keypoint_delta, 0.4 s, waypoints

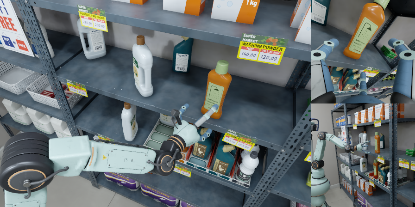R 170 595 562, 64 -1 77, 77 0 -64, 129, tips 0 -71 146, 63 37 147, -64 37 147. Base. Camera 1071, 0 69 72, 100 0 0

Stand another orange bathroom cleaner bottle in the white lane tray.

R515462507503496503506503491t500500499i500500500m500500501 B500500500
